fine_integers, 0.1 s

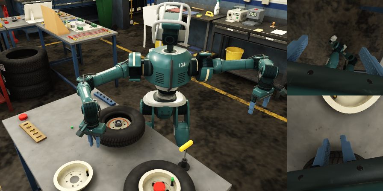R 520 -401 142, -1 0 -100, -24 -97 0, 24. L 373 428 245, 0 0 -100, 52 -85 0, 110. Base. Camera 1339 -192 922, -85 2 -53, 2 100 1
51969,-40079,14247,31164,-3746,-120,2381,37310,42828,24491,-30217,-8514,-23,11000,0,0,0

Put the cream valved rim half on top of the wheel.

55226,-41724,12448,29569,-10243,120,2181,37324,42829,24492,-30219,-8516,-15,11000,4,1,0
